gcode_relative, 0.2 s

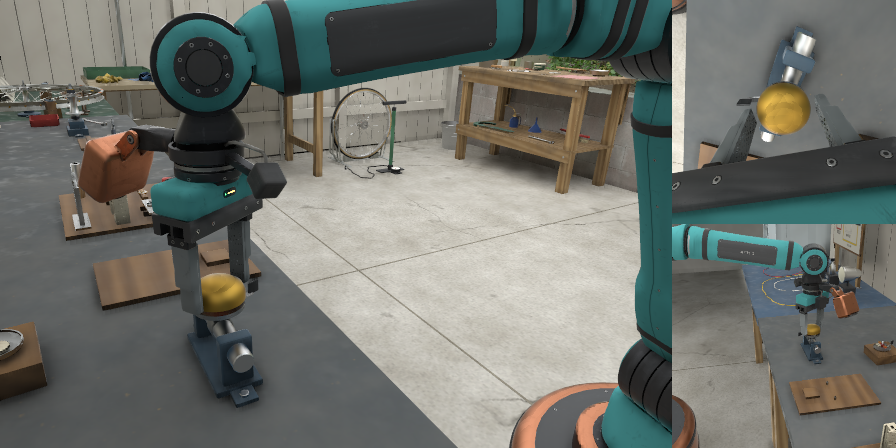R 568 555 97, 0 0 -100, -5 100 0, 66. Camera 230 903 356, 46 -81 -37, -87 -50 2

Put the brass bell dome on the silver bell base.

G91 G1 X-0.5 Y-0.7 Z1.9 A0.2 B-0.4 C16.9 S71.5
